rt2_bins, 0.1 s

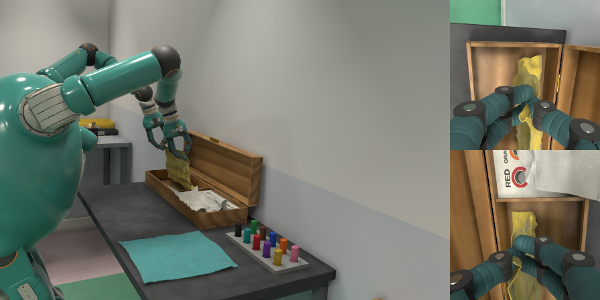R 523 24 173, 35 2 -94, -94 0 -35, 0, tips 0 -9 144, 12 -2 145, -12 0 146. L 514 233 173, 35 0 -94, 94 -1 35, 0, tips 0 5 146, 12 0 146, -12 -2 147. Base. Camera -86 -1373 508, 48 85 -19, 88 -48 6

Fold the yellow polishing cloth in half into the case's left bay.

0 127 128 126 128 129 128 255 128 128 128 128 128 128 128 128 128 127 128 126 128 128 128 255 128 128 128 128 128 128 128 128 128 128 128 128
